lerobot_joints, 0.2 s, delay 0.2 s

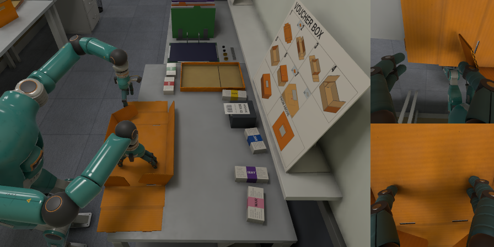R joints 119 41 -69 83 -87 90 -113, 561 0 18, 1 12 -99, 100 2 1, 126, tips 0 -73 145, 12 71 147, -12 72 147. L joints 108 96 -61 110 -75 96 -46, 472 343 74, -1 0 -100, 3 -100 0, 95, tips 0 57 145, 12 -56 146, -12 -56 146. Torso joints 303. Base. Camera 772 -595 871, -1 70 -72, 100 1 -1
{"right_j1.pos": 119.0, "right_j2.pos": 41.5, "right_j3.pos": -68.6, "right_j4.pos": 82.7, "right_j5.pos": -87.0, "right_j6.pos": 90.0, "right_j7.pos": -113.3, "right_grip.pos": 100, "right_thumb_x.pos": 0.0, "right_thumb_y.pos": -73.0, "right_thumb_z.pos": 145.4, "right_index_x.pos": 11.5, "right_index_y.pos": 71.4, "right_index_z.pos": 146.6, "right_middle_x.pos": -11.5, "right_middle_y.pos": 71.8, "right_middle_z.pos": 146.7, "left_j1.pos": 108.0, "left_j2.pos": 96.3, "left_j3.pos": -60.9, "left_j4.pos": 110.3, "left_j5.pos": -75.2, "left_j6.pos": 96.4, "left_j7.pos": -46.2, "left_grip.pos": 76, "left_thumb_x.pos": 0.0, "left_thumb_y.pos": 56.6, "left_thumb_z.pos": 145.4, "left_index_x.pos": 11.5, "left_index_y.pos": -55.7, "left_index_z.pos": 146.5, "left_middle_x.pos": -11.5, "left_middle_y.pos": -55.7, "left_middle_z.pos": 146.5, "t1.pos": 302.5, "forward.pos": 0.0, "left.pos": 0.0, "turn_left.pos": 0.0}

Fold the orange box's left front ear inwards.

{"right_j1.pos": 117.8, "right_j2.pos": 41.1, "right_j3.pos": -69.2, "right_j4.pos": 82.2, "right_j5.pos": -87.2, "right_j6.pos": 89.3, "right_j7.pos": -114.0, "right_grip.pos": 89, "right_thumb_x.pos": 0.0, "right_thumb_y.pos": -70.5, "right_thumb_z.pos": 146.5, "right_index_x.pos": 11.5, "right_index_y.pos": 70.5, "right_index_z.pos": 146.5, "right_middle_x.pos": -11.5, "right_middle_y.pos": 68.8, "right_middle_z.pos": 147.8, "left_j1.pos": 110.6, "left_j2.pos": 82.5, "left_j3.pos": -60.0, "left_j4.pos": 107.8, "left_j5.pos": -78.5, "left_j6.pos": 99.3, "left_j7.pos": -35.1, "left_grip.pos": 76, "left_thumb_x.pos": 0.0, "left_thumb_y.pos": 57.1, "left_thumb_z.pos": 145.9, "left_index_x.pos": 11.5, "left_index_y.pos": -56.0, "left_index_z.pos": 146.4, "left_middle_x.pos": -11.5, "left_middle_y.pos": -56.1, "left_middle_z.pos": 146.4, "t1.pos": 302.0, "forward.pos": 0.0, "left.pos": 0.0, "turn_left.pos": 0.0}
